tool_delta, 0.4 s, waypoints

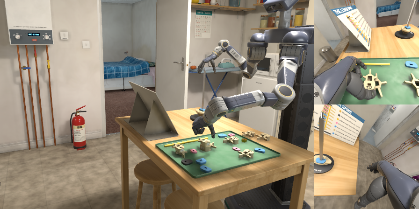R 381 236 1938, 0 100 0, -100 0 -5, 96, tips 15 -12 123, 21 106 124, 4 106 125, -13 107 122, -28 104 102. L 242 448 1191, 30 89 35, 75 0 -66, 46, tips 15 -5 124, 15 -88 125, 6 -44 74, -10 -40 66, -21 -39 60. Base. Camera 1275, 0 25 97, 100 -1 0

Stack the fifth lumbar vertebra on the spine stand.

R500500500 L484500535499501500501t500500500i500500500m500501500r500500500l500500500
